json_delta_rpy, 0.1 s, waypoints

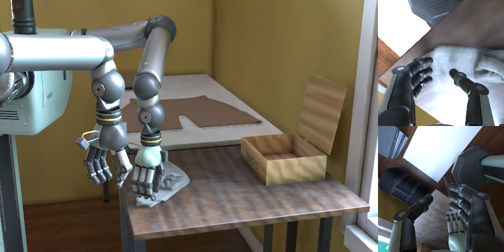R 378 -290 173, -3 1 -100, -91 42 3, 31, tips 0 -25 145, 23 24 147, 0 24 146, -23 24 146. L 427 -57 36, -1 -3 -100, 35 94 -3, 34, tips 0 26 145, 23 -25 147, 0 -25 147, -23 -25 147. Base. Camera 723 -1385 677, -13 94 -31, 99 14 0

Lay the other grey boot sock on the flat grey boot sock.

{"right": {"position": {"x": -0.2, "y": 0.2, "z": 0.1}, "rotation": {"roll": -0.1, "pitch": -0.1, "yaw": 0.5}, "thumb": {"thumb_x": 0.0, "thumb_y": -0.1, "thumb_z": 0.0}, "index": {"index_x": 0.0, "index_y": 0.5, "index_z": -0.1}, "middle": {"middle_x": 0.0, "middle_y": 0.1, "middle_z": -0.1}, "ring": {"ring_x": 0.0, "ring_y": 0.1, "ring_z": -0.1}}, "left": {"position": {"x": 0.1, "y": -0.2, "z": -16.8}, "rotation": {"roll": 0.0, "pitch": -0.1, "yaw": 0.0}, "grip": 0.25, "thumb": {"thumb_x": 0.0, "thumb_y": -2.0, "thumb_z": 0.0}, "index": {"index_x": 0.0, "index_y": 2.0, "index_z": 0.0}, "middle": {"middle_x": 0.0, "middle_y": 2.0, "middle_z": 0.0}, "ring": {"ring_x": 0.0, "ring_y": 2.0, "ring_z": 0.0}}, "base": {"forward": -0.2, "left": 0.0, "turn_left": 0.0}}
